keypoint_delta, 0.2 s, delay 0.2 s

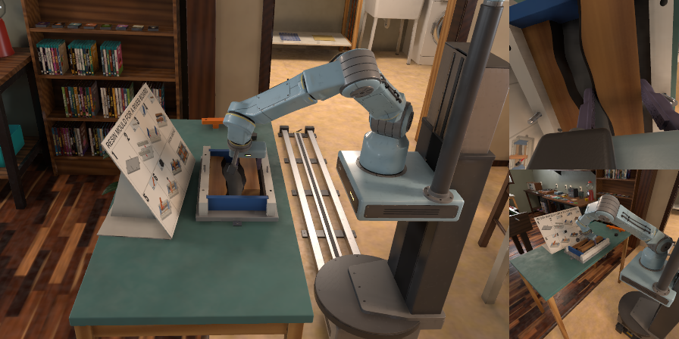R -17 685 1230, -3 94 35, 100 1 5, 55. Base. Camera 1555, 2 49 87, 100 -5 0

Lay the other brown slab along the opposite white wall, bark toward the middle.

R500509500512501501488500500 B500500500
